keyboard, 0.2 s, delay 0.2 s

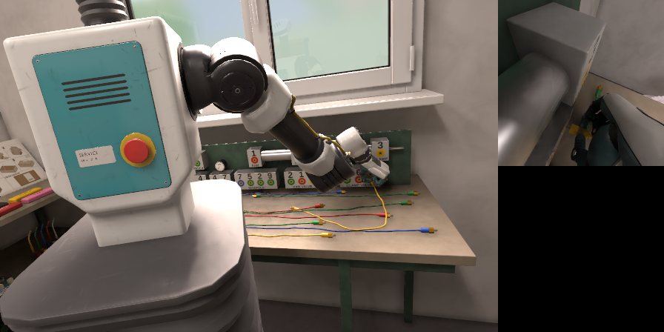R 395 438 988, -6 92 38, 95 17 -26, 1, tips 17 35 106, 19 56 108, 6 45 62, -10 43 56, -23 42 51. Base. Camera 478, -4 29 96, 99 14 0

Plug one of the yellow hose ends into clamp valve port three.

> r1 w4 k1 e3 x1 thumb 1 4 -5 index 2 -3 -4
